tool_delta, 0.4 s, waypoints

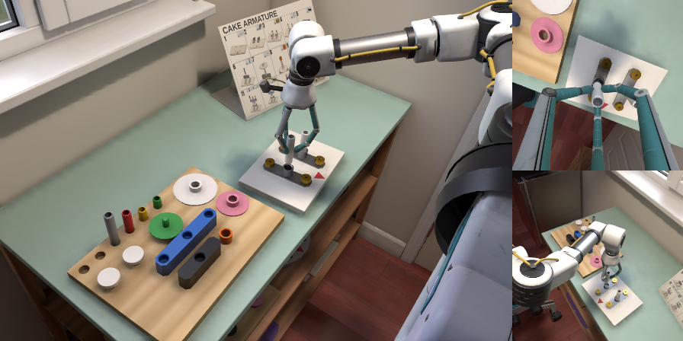R 136 703 838, 0 100 -1, 65 0 76, 16, tips 0 -15 198, 13 7 198, -12 7 198. Base. Camera 830, 5 69 73, 100 -7 0

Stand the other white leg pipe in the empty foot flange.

R498506510500500500485t500507498i488494496m510494496
